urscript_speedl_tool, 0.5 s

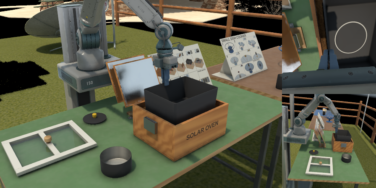R 101 430 1150, 4 100 -5, 61 -7 -79, 3. Base. Camera 656, -1 39 92, 100 2 0

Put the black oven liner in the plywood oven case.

speedl(in_tool([0.000, -0.009, 0.126, 0.00, 0.00, 0.00]), a=5)
rq_move(255)
set_base([0.000, 0.000, 0.000])
